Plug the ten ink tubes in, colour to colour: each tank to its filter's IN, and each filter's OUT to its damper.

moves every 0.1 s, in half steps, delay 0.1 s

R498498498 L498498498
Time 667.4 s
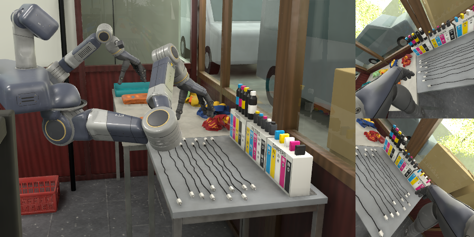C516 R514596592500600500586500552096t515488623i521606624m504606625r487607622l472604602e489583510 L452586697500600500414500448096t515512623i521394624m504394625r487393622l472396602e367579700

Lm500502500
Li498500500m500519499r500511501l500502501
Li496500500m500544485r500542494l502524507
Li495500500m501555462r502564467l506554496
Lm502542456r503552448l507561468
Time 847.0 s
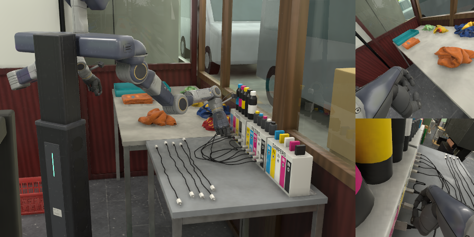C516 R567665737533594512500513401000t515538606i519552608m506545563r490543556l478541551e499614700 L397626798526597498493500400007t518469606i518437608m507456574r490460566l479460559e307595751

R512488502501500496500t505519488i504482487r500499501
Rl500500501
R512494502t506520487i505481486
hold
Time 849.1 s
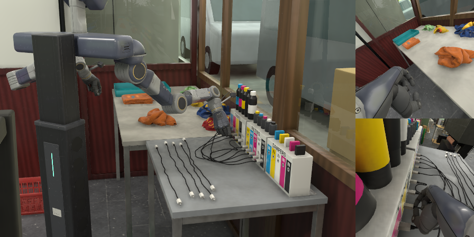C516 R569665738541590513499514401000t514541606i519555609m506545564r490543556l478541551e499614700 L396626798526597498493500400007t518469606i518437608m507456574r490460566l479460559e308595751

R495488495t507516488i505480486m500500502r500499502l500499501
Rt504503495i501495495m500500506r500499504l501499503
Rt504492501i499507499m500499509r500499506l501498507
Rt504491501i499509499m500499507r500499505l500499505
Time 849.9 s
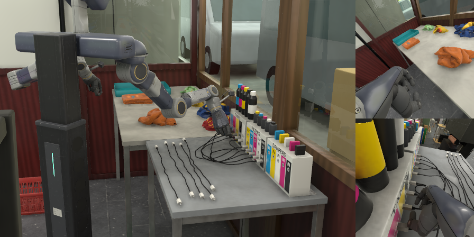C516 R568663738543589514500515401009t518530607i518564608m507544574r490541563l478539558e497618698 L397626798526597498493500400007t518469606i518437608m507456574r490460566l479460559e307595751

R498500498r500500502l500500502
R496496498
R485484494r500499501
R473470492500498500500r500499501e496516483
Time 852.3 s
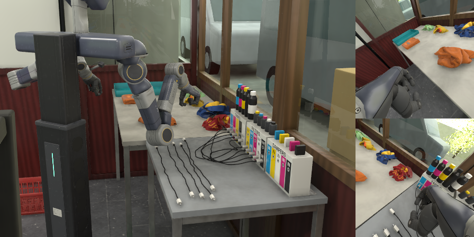C516 R514625732486596523585500553007t517531607i518563608m507544574r490540566l478539560e483638664 L397626798526597498493500400007t518469606i518437608m507456574r490460566l479460559e307595751

R500508498500490500500
R500506498
R500502498500500500500
hold
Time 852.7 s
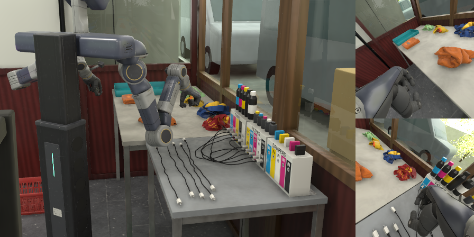C516 R514626732485596521581500559007t517531607i518563608m507544574r490540566l478539560e482639663 L397626798526597498493500400007t518469606i518437608m507456574r490460566l479460559e307595751

hold
R498500498
hold
Re516494486
Re532488472
Re539484467
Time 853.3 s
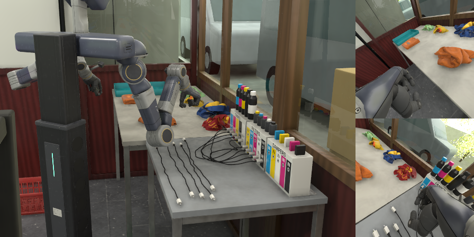C516 R514626732485597521581500559007t517531607i518563608m507544574r490540566l478539560e483638661 L397626798526597498493500400007t518469606i518437608m507456574r490460566l479460559e307595751

Re539482465
R500498498e543476463
Re545472462
Re548466458
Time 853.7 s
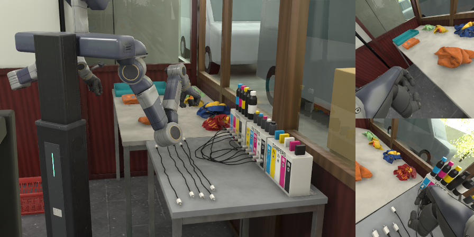C516 R514626732485597521581500559007t517531607i518563608m507544574r490540566l478539560e492634654 L397626798526597498493500400007t518469606i518437608m507456574r490460566l479460559e307595751

Re550460456
Re552454458
Re552448458
Re552440460
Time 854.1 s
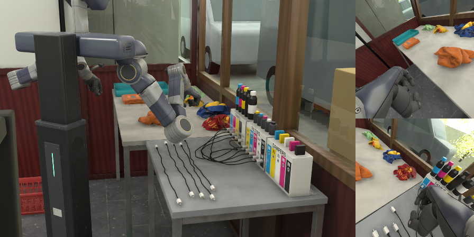C516 R514626732485597521581500559007t517531607i518563608m507544574r490540566l478539560e502626644 L397626798526597498493500400007t518469606i518437608m507456574r490460566l479460559e307595751

Re551432462
Re545434467
hold
hold
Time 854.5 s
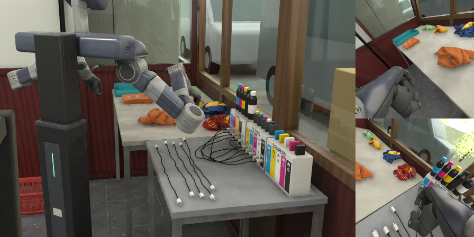C516 R514626732485597521581500559007t517531607i518563608m507544574r490540566l478539560e513612636 L397626798526597498493500400007t518469606i518437608m507456574r490460566l479460559e307595751

hold
hold
B493502495
B479506487
B465511478
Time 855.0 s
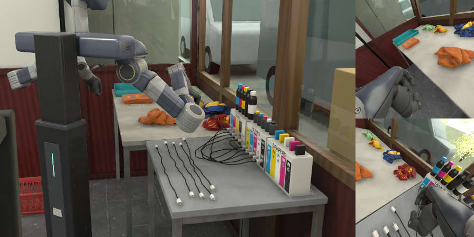C516 R514627732484597521581500558007t517531607i518563608m507544574r490540566l478539560e513611634 L397627798526597498492500400007t518469606i518437608m507456574r490460566l479460559e307595751

B458514473
R491494491 B459513474
B469510480
B485505490
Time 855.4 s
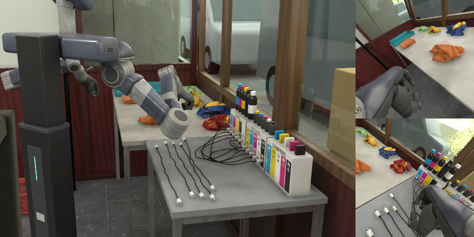C516 R504625710487596523585499552007t517531607i518563608m507544574r490540566l478539560e497611614 L393626784526597497485501401007t518469606i518437608m507456574r490460566l479460559e300595745

R511508511
hold
hold
hold
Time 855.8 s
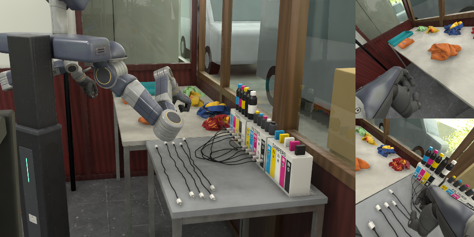C516 R503627707487597522586500551007t517531607i518563608m507544574r490540566l478539560e493611610 L393627783525597496483500401007t518469606i518437608m507456574r490460566l479460559e299595745

hold
hold
hold
hold
